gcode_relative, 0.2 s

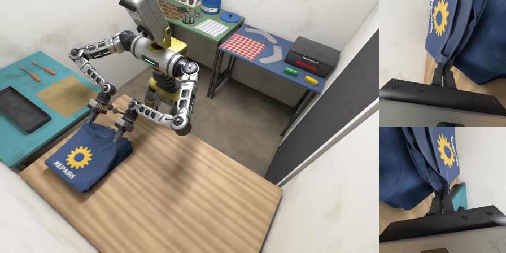R 494 -124 915, 83 1 -56, 56 1 83, 6. L 492 77 916, 83 2 -56, -56 -1 -83, 5. Base. Camera 782 662 1841, -53 -29 -80, -57 82 8

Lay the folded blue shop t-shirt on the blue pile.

T1 G91 G1 X-7.5 Y-0.2 Z-11.1 A0.0 B-1.0 C-0.1 S6.1
T2 G91 G1 X-7.7 Y-0.2 Z-9.6 A0.2 B-1.5 C-0.1 S0.0
